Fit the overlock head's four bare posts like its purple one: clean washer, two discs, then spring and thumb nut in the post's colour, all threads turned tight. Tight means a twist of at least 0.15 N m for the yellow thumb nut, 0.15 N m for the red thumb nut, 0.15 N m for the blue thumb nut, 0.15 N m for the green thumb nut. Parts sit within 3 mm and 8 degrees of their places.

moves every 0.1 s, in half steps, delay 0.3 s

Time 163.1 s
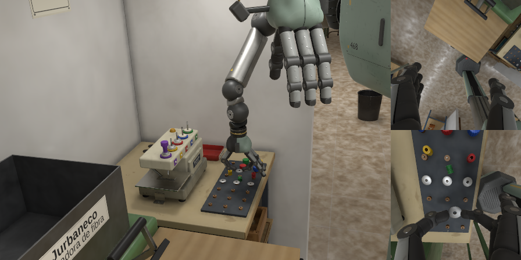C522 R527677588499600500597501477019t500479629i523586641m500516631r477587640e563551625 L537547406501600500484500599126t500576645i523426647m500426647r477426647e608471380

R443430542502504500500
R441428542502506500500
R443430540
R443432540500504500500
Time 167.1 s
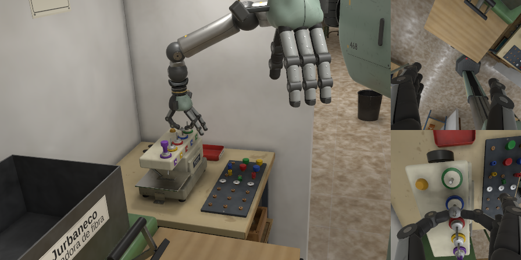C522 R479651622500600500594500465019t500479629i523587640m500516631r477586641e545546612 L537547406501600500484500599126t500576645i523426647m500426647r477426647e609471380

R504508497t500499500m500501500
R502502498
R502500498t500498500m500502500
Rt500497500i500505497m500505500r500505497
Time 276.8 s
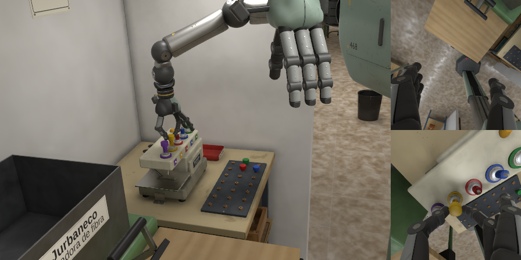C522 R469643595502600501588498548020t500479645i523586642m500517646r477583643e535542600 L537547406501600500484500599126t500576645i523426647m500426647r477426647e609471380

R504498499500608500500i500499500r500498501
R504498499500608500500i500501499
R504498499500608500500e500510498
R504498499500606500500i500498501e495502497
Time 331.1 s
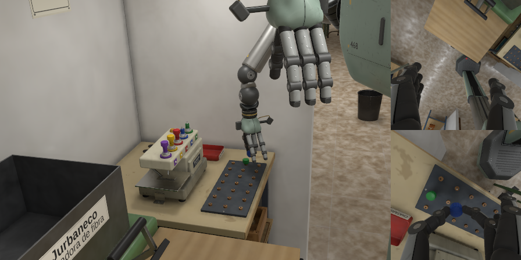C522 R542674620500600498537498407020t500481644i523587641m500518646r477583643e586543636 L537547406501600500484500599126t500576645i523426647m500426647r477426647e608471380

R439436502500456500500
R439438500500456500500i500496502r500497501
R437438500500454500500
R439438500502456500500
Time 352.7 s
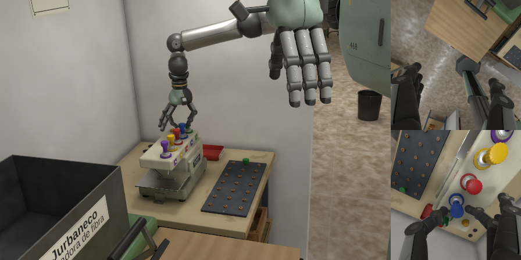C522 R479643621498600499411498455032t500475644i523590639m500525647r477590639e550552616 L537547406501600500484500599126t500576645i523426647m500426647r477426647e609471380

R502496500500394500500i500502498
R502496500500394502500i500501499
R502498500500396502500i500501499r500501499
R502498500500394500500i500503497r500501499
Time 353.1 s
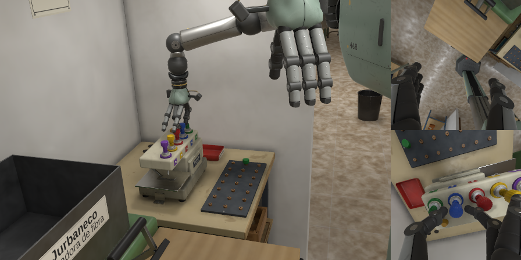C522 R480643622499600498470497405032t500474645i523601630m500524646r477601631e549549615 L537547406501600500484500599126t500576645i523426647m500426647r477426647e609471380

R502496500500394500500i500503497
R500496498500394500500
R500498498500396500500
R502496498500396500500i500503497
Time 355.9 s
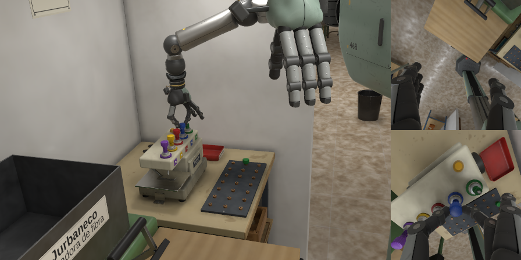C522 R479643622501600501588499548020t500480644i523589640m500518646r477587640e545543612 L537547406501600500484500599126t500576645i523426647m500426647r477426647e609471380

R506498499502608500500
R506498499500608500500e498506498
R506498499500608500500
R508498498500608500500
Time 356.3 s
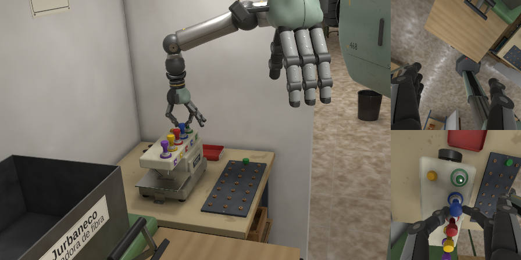C522 R479643622502600499595498470020t500480644i523585642m500518646r477579644e546546613 L537547406501600500484500599126t500576645i523426647m500426647r477426647e609471380

R508498498500608500500
R507498497500608500500
R507498497500608500500
R507498497500606500500
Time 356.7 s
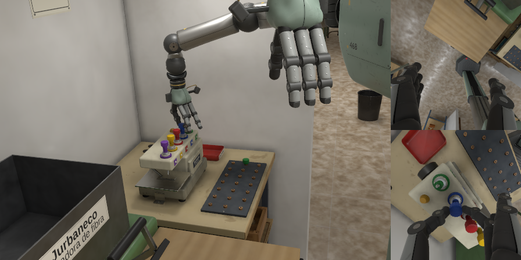C522 R479643622500600498544498410020t500480644i523587642m500518646r477577645e548547614 L537547406501600500484500599126t500576645i523426647m500426647r477426647e609471380

R507498495500606500500
R507498495500606500500
R507498495500608498500
R507498495500608498500
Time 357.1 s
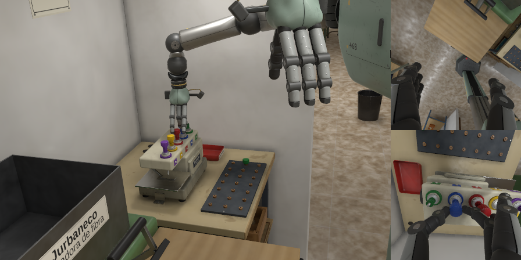C522 R479643622498600498465497406020t500480644i523587642m500518646r477577645e550550616 L537547406501600500484500599126t500576645i523426647m500426647r477426647e609471380

R505500495500606500500
R505500495500608500500e495508495
R505498495500608500500
R505498493500606498500
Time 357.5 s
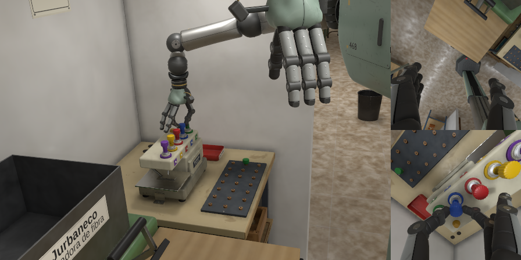C522 R479643622497600499408497461020t500481644i523587642m500518646r477577645e551553616 L537547406501600500484500599126t500576645i523426647m500426647r477426647e609471380

R505500493500608498500
R503500495500608500500
R503498495500606500500
R503498495500592500500t500507498m500488496
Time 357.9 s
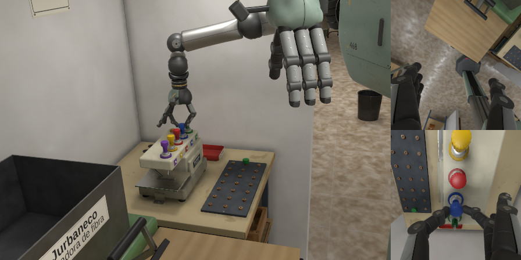C522 R479643622498600500408498540020t500481644i523587642m500519646r477577645e551554615 L537547406501600500484500599126t500576645i523426647m500426647r477426647e609471380

R505500495500566500500t500501500i500501500m500499500
R505500495500518498500t500499500m500501500
R505500495500464498500
R503498495500426500500t500498500m500499500e498488500
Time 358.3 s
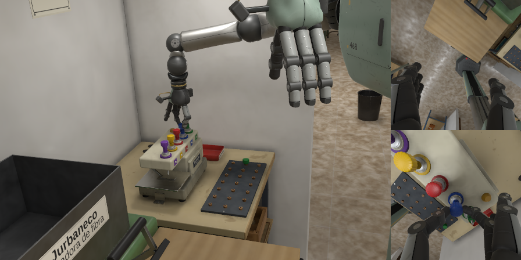C522 R479643622498600502458498591021t500481644i523587642m500519646r477577645e550556614 L537547406501600500484500599126t500576645i523426647m500426647r477426647e609471380

R504498497500406502500t500498500m500499500r500502499
R506498497500396500500t500496500i500501500m500501499
R506498497500394500500
R504496497500394500500m500501499
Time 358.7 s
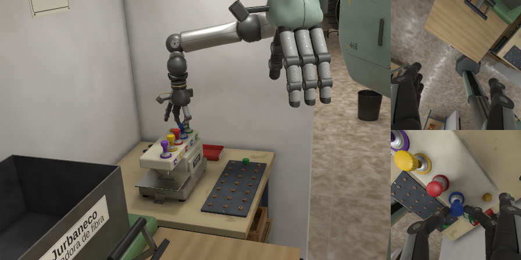C522 R479643622498600502432498573025t500480644i523587641m500523647r477578645e551555615 L537547406501600500484500599126t500576645i523426647m500426647r477426647e609471380

R504496499500396500500
R504496499500394500500i500503498r500503499
R504496501500394500500t500499500i500506496r500511494
R504496501498394500500t500498501i500511492m500501501r500514492
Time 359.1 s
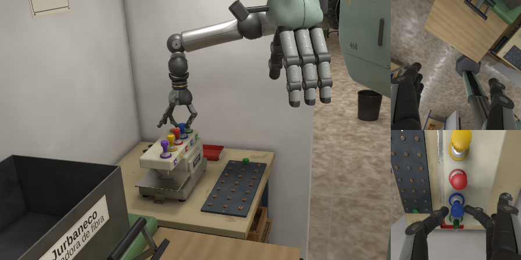C522 R479643621498600500400498503029t500476644i523587642m500524646r477579644e551553616 L537547406501600500484500599126t500576645i523426647m500426647r477426647e609471380

R504498501500394500500i500508494r500514492
R502498500500394500500r500511493e488484490
R502496498500396500500t500499500i500504497r500509493
R502496500500396500500i500504496r500506495
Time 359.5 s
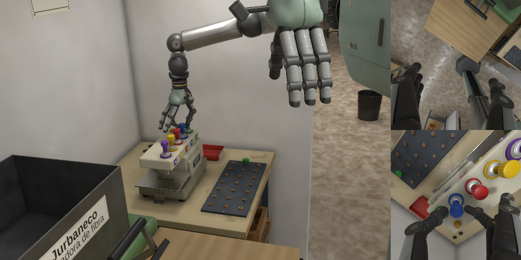C522 R480643622498600498428498430031t500475645i523593638m500524646r477590639e550551616 L537547406501600500484500599126t500576645i523426647m500426647r477426647e609471380

R502498500500394500500r500505496
R500496500500394500500i500504497
R502496500500394500500r500501499
R502496500500396502500
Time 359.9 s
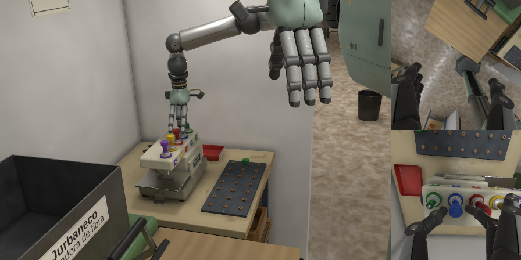C522 R480643622500600498499498400033t500474645i523595636m500525647r477600631e548548614 L537547406501600500484500599126t500576645i523426647m500426647r477426647e609471380

R502498500500396500500i500504497
R502498500500394500500i500504497r500502498
R500498498500396500500i500504496
R502496498500394500500
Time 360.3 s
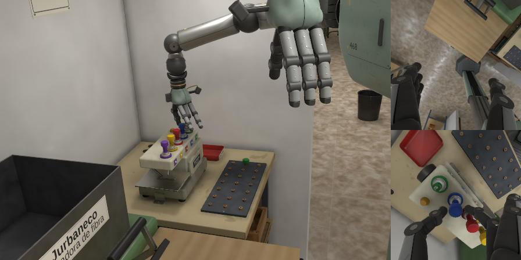C522 R479643622501600499571498430033t500474645i523598633m500525647r477601631e546546613 L537547406501600500484500599126t500576645i523426647m500426647r477426647e609471380

R501496496500394500500i500503497
R502496498500394500500i500502498e492480491
R502498498500394500500
R502496498500396500500t500503500i500504497m500496500r500502498
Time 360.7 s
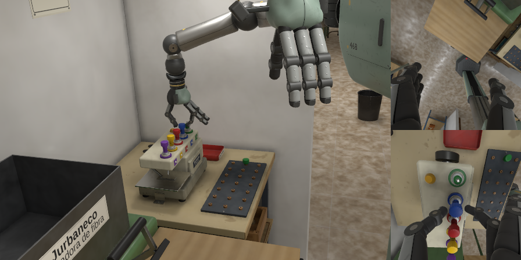C522 R479643622502600500600498501033t500474645i523599633m500525647r477601631e545544612 L537547406501600500484500599126t500576645i523426647m500426647r477426647e609471380

R503498495500396500500t500505500m500494500
R503496495500406500500
R504496499500426500500t500505500m500494500
R502496500500456500500t500505500m500499500
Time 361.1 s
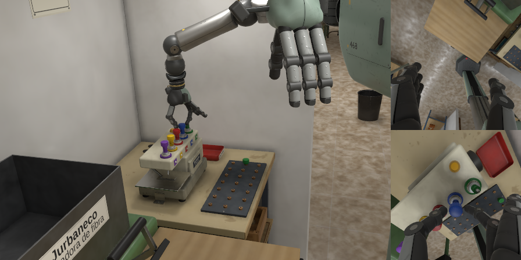C522 R479643622501600502569498572031t500475645i523600632m500523647r477600631e545540612 L537547406501600500484500599126t500576645i523426647m500426647r477426647e609471380

R502498498500482500500t500501500m500498499
Rt500506498i500498502m500490496r500501499
R504498499t500511496i500495504m500479492r500498501
Rt500515494i500494505m500474489r500495504
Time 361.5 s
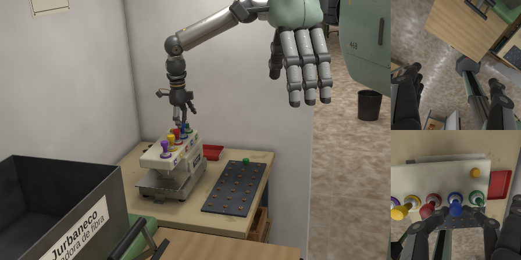C522 R479643622500600502529498596023t500479645i523602629m500520647r477600632e545538612 L537547406501600500484500599126t500576645i523426647m500426647r477426647e609471380

Ri500494505r500494505
R504496497500504502500t500519492i500494505m500472487r500496503
R504498497500526502500t500523489i500494505m500465481r500497502
R504498497500556500500t500524489i500493505m500464481r500497502
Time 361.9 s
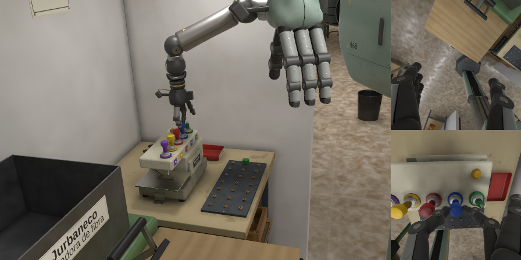C522 R479643622501600502528498596020t500480645i523598633m500518646r477594636e545538612 L537547406501600500484500599126t500576645i523426647m500426647r477426647e609471380

R504496499500582500500m500464480r500497502
R502498500500596500500r500497502
R504498499500602500500i500497501
R504496499500602502500i500497502r500498501
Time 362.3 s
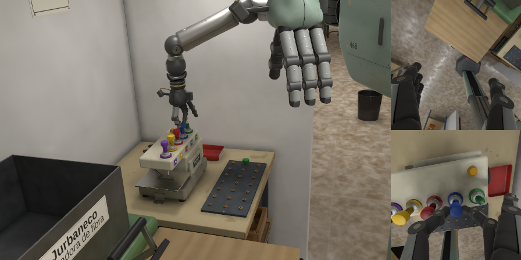C522 R479643622501600502555498584019t500481644i523591639m500518646r477590639e545540612 L537547406501600500484500599126t500576645i523426647m500426647r477426647e609471380

R504498499500604502500
R504498499500604500500t500524489i500495503r500499501
R506498499500604500500i500498501r500497501
R506498499500604500500
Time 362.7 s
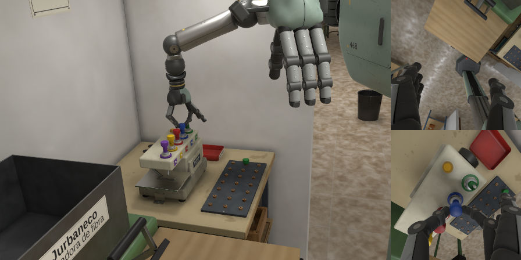C522 R479643622501600501598499522019t500481644i523587641m500518646r477587641e545544613 L537547406501600500484500599126t500576645i523426647m500426647r477426647e609471380

R506498499500606500500i500499500r500499500
R506498499500604500500r500497501
R506498499500604500500i500498501r500495502e506506501
R507498497500604500500i500497501
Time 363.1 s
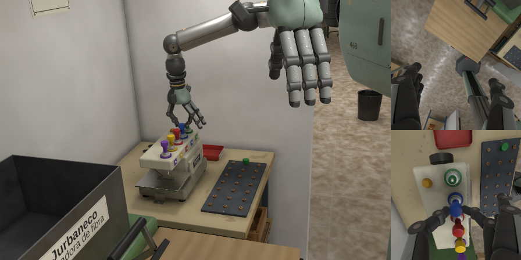C522 R479643622501600499584498446019t500481644i523584642m500517646r477584643e546547613 L537547406501600500484500599126t500576645i523426647m500426647r477426647e609471380

R507498497502602500500r500495502
R507498497500604500500
R507498497500606500500i500497501
R507500497500606500500
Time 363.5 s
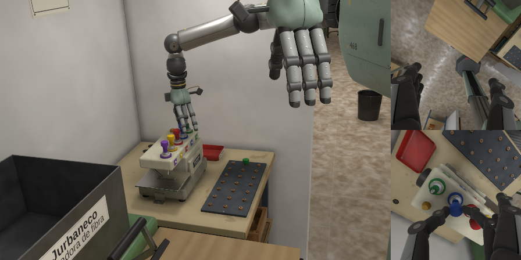C522 R479643622500600498522498402019t500481644i523581644m500517646r477580644e548548614 L537547406501600500484500599126t500576645i523426647m500426647r477426647e609471380

R507500495500604500500
R507500495500606500500
R507500495500604498500
R507498495500604498500
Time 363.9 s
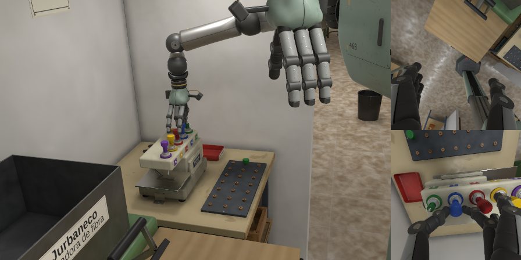C522 R479643622498600498446497416019t500481644i523578645m500518646r477578645e550551616 L537547406501600500484500599126t500576645i523426647m500426647r477426647e609471380

R505500495500604498500e497506493
R505500495500604500500
R505500495502602500500
R505500495500596498500
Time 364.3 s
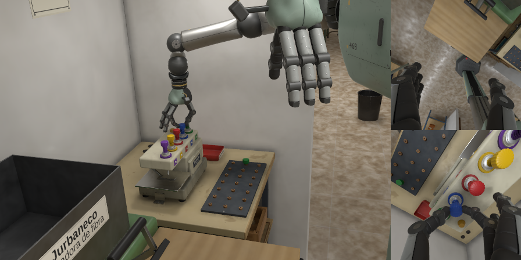C522 R479643622497600499402497479019t500481644i523578645m500518646r477577645e551553616 L537547406501600500484500599126t500576645i523426647m500426647r477426647e609471380

R505500495500576498500
R505500495500548500500
R505500495500524500500
hold
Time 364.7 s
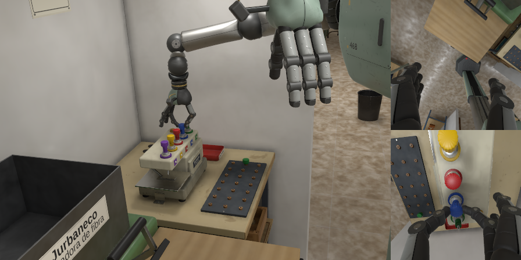C522 R479643622497600501413497550019t500481644i523578645m500518646r477577645e551555615 L537547406501600500484500599126t500576645i523426647m500426647r477426647e609471380

hold
hold
R507498497t500512495m500480492
Rt500501500m500499500
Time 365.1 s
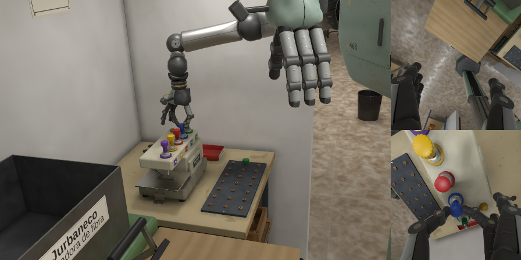C522 R479643622497600501422497562019t500481644i523578645m500518646r477577645e551555615 L537547406501600500484500599126t500576645i523426647m500426647r477426647e609471380

Rt500499500m500500501
R506498497m500499500
Rt500498500m500499500
Rt500498500i500502499m500499499r500502499
Rt500495500i500503499m500503499r500503499
R504494497t500494500i500512494m500505499r500514493
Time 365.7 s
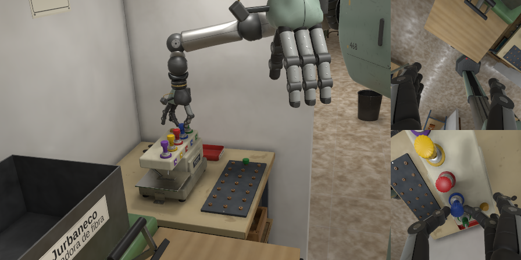C522 R479643621497600501422497563023t500480644i523578645m500522647r477577645e551555615 L537547406501600500484500599126t500576645i523426647m500426647r477426647e609471380

R504478497t500494500i500514492m500505499r500517491e494480501
R513464502i500514492r500516490e505470513
R536462509i500513491m500501500r500511492e531468533
R560470513500496500500i500510492e550468545
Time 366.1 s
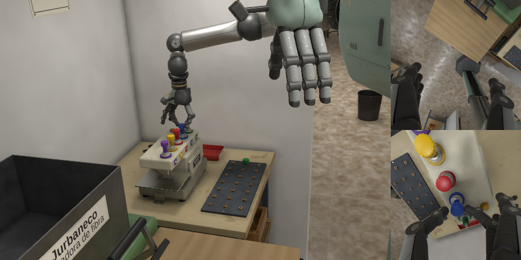C522 R479642621498600501422498563033t500475644i523587640m500526646r477589640e551553616 L537547406501600500484500599126t500576645i523426647m500426647r477426647e609471380

R575482518500486500500i500506494r500508493e558474548
R581496519500472498500m500499500r500507494e563478543
R581508519500454498500i500502498r500504496
R577514518500440498500r500503497
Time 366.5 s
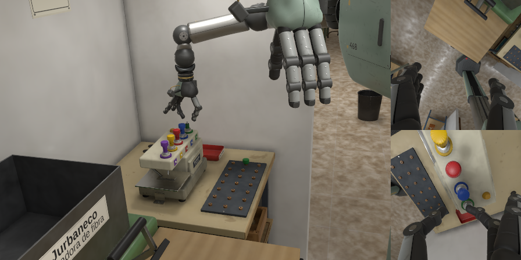C522 R490636624498600501419497559036t500473644i523598633m500527646r477598634e562546625 L537547406501600500484500599126t500576645i523426647m500426647r477426647e609471380

R575522518500434498500i500505496r500501499
R571532517498432500500
R568540515498430500500
R566546516500430500500
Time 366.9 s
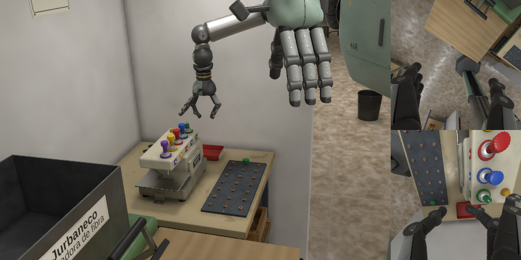C522 R507639628498600501402498521035t500473644i523597634m500526646r477602629e576543633 L537547406501600500484500599126t500576645i523426647m500426647r477426647e608471380

R562552514500432500500i500502498
R558556513498430500500
R556558514498428498500
R554556514500430500500i500502498
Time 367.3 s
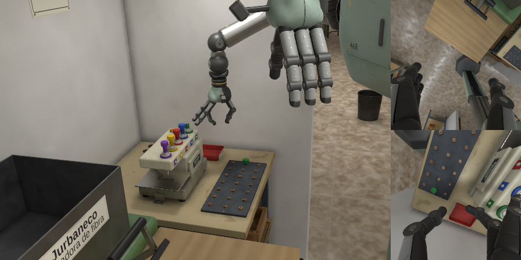C522 R520650632498600500405498469035t500473644i523601630m500526646r477603629e585541636 L537547406501600500484500599126t500576645i523426647m500426647r477426647e608471380

R556556514500430502500
R557558511498430502500i500503497
R553560510498432500500
R545562510500432500500
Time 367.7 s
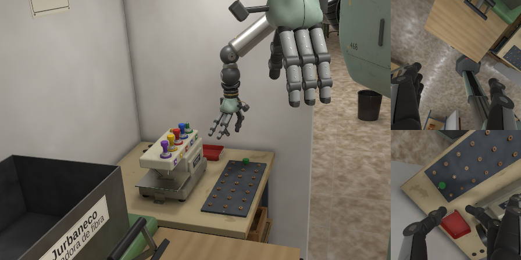C522 R532663635499600499434499425035t500473644i523601631m500526646r477603629e588541637 L537547406501600500484500599126t500576645i523426647m500426647r477426647e608471380

R532562506500436502500
R523556504498446502500
R510540500500462502500
R506526499500476500500
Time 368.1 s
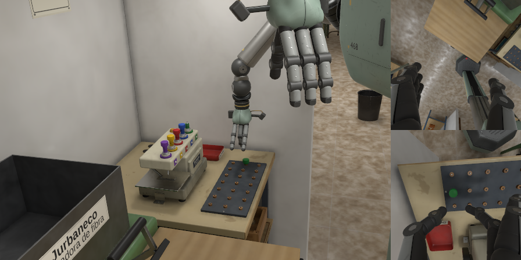C522 R541677638500600498479498402035t500473644i523601631m500526646r477603629e587545636 L537547406501600500484500599126t500576645i523426647m500426647r477426647e608471380

R502514498500490500500
R502506500
hold
R502498500
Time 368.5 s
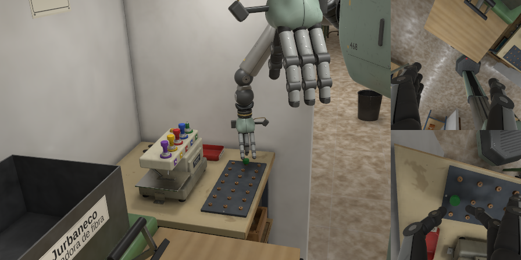C522 R542684638500600498499498400035t500473644i523600631m500526646r477603629e584549635 L537547406501600500484500599126t500576645i523426647m500426647r477426647e608471380

R502498498
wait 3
R502498500
hold
hold
R502510500499498504500
R502524500500498508500
R504528499500500510500
